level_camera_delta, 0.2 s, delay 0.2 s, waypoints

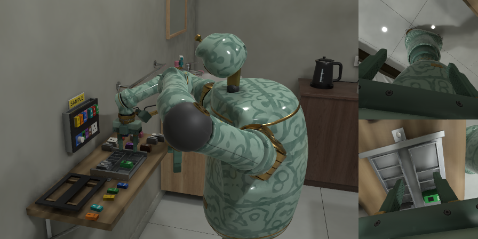R -202 649 1410, 1 100 -1, 96 -1 -27, 54. L -6 455 929, 0 100 0, -15 0 99, 110. Base. Camera 1567, 1 35 94, 100 -2 0

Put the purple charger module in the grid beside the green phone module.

R499500562502499501504 L500500500 B500500500
